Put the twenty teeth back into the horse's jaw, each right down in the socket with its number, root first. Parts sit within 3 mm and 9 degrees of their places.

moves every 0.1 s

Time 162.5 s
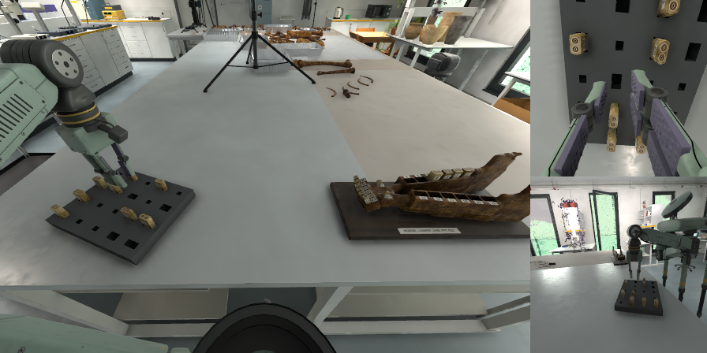C544 R411583340501600500472500404026e419549254 E499543

R442506500500504501500
R442506500500504501500
R443507501501503501500
R447509501501503501500
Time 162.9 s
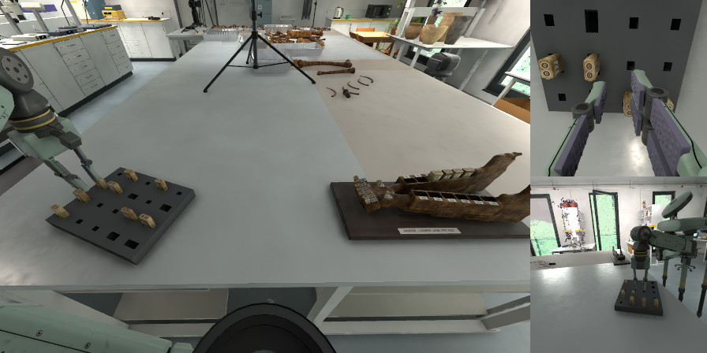C544 R387586339501600500467500406026e418552258 E499543

R455512501500502501500
R469516501
R484514502
R493507502
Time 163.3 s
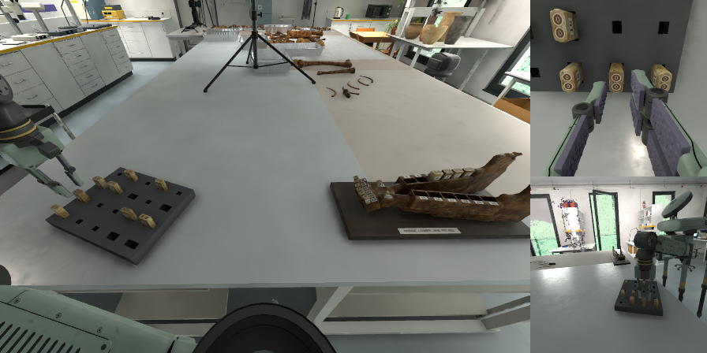C544 R376591339501600500465500406026e418555264 E499543

R499501501
R501500501
hold
hold
